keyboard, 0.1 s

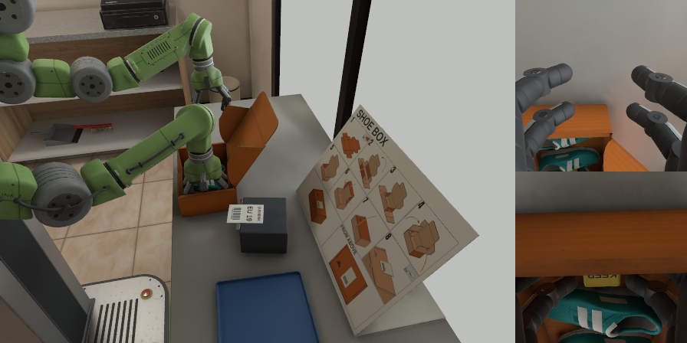R -153 636 672, -2 100 7, -98 -1 -19, 41, tips 18 -29 146, 18 29 146, -18 30 147, -18 -31 146. L -154 528 960, 8 100 1, 98 -8 20, 48, tips 18 32 147, 18 -31 147, -18 -31 146, -18 31 147. Base. Camera 658, -1 63 78, 100 2 0

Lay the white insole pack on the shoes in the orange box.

R> r1 middle 0 -1 0
